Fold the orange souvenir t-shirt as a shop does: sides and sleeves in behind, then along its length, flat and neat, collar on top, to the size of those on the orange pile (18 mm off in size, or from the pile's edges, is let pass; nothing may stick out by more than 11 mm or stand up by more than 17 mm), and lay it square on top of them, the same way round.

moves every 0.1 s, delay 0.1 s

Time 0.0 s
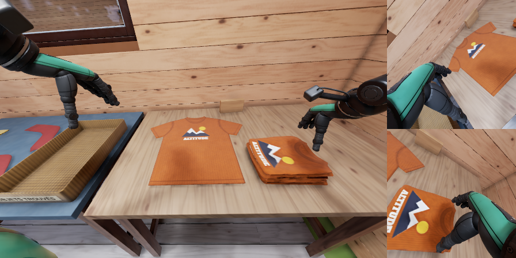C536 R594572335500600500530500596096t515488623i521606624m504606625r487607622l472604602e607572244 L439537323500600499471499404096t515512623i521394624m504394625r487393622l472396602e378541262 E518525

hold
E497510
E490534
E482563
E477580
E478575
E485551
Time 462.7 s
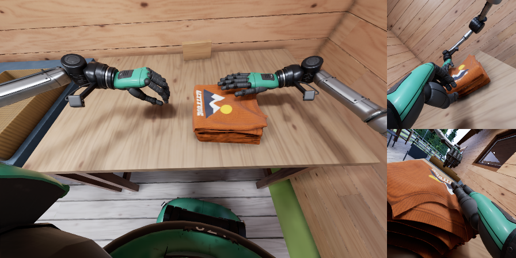C557 R544595344452588504413452508029t556604574i527643597m504654602r482645597l460623585e605559263 L475575325556583501417556498010t515465624i521440625m504441625r487439622l473438609e379537262 E511546

R500507500
R501507500501500499500
R501508500
R500507500
R500505500
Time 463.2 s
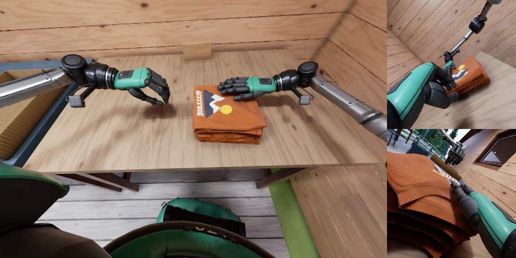C557 R544599344453588504412453508030t556603575i527643597m504654602r482645597l460623585e604560263 L475576326556583501417556498010t515465624i521440625m504441625r487439622l473438609e379538262 E511546

R500504500
hold
hold
R500500500
hold
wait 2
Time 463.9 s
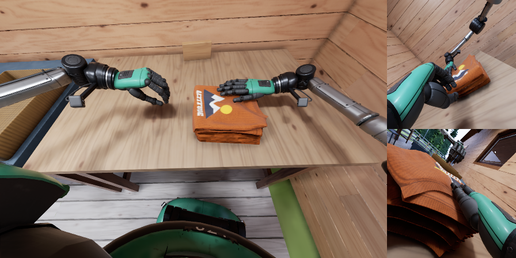C557 R544601344453588504412453508030t556603575i527643597m504654602r482645597l460623585e604560263 L475576326556583501417556498010t515465624i521440625m504441625r487439622l473438609e379538262 E511546

R500501500
R501502500
hold
R502501500
R502500500
R503500500
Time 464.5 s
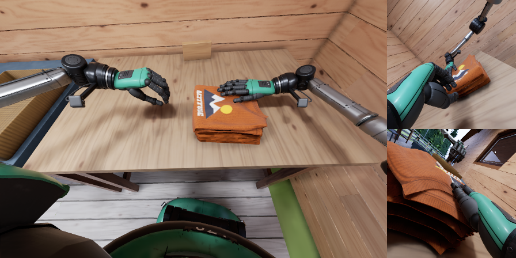C557 R545602344453588504412453508030t556603575i527643597m504654602r482645597l460623585e604561263 L475576326556583501417556498010t515465624i521440625m504441625r487439622l473438609e379538262 E511546

R503500500
R503500500
R503500500
hold
hold
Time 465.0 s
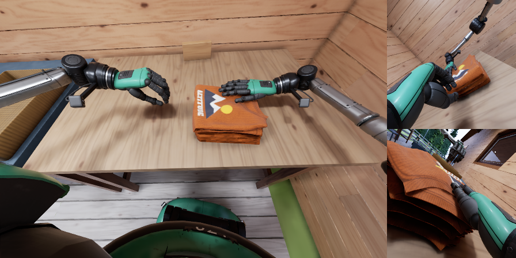C557 R546602344453588504412453508030t556603575i527643597m504654602r482645597l460623585e604561263 L475576326556583501417556498010t515465624i521440625m504441625r487439622l473438609e379538262 E511546

hold
R500497500
R500495500
R500492500
R500491499
R501490500
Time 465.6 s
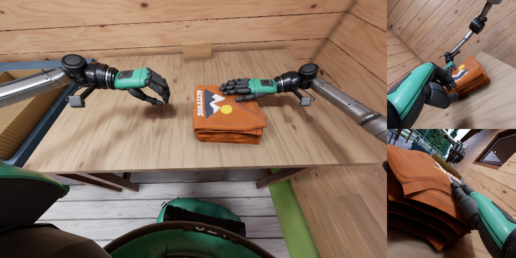C557 R546600344453588504412453508030t556603575i527643597m504654602r482645597l460623585e605560263 L475576326556583501417556498010t515465624i521440625m504441625r487439622l473438609e379538262 E511546

R501490500
R502489501500500501500
R503489501
R505490503
R506491504
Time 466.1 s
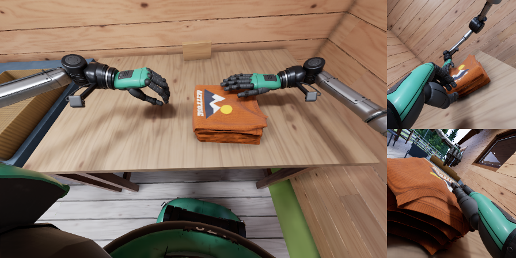C557 R547595345452588504413452508030t556603575i527643597m504654602r482645597l460623585e605558263 L475576326556583501417556498010t515465624i521440625m504441625r487439622l473438609e379538262 E511546

R506492505
R506493504
R506495504
R505496503
hold
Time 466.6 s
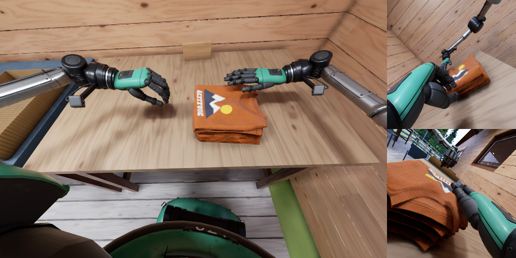C557 R550591347452588504413452508030t556603575i527643597m504654602r482645597l460623585e604557265 L475576326556583501417556498010t515465624i521440625m504441625r487439622l473438609e379538262 E511546

hold
hold
L501503499i500501500r500501500
R500500500500500501500 L502507499m500501500l500501500
L504510498t500496499
